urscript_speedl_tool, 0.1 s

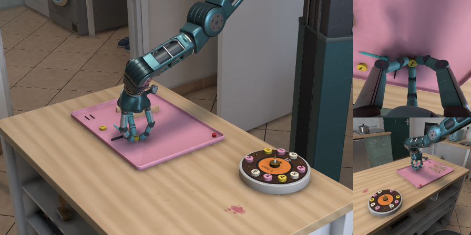R -139 842 1563, -1 100 0, 36 0 -93, 18, tips 0 -17 152, 16 9 152, -15 9 152. Base. Camera 860, -1 45 89, 100 2 0

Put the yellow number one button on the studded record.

speedl(in_tool([-0.004, 0.004, -0.055, 0.00, 0.00, 0.00]), a=5)
rq_move(249)
set_thumb([0.000, 0.000, 0.000])
set_index([0.000, 0.000, 0.000])
set_middle([0.000, 0.000, 0.000])
set_base([0.000, 0.000, 0.00])
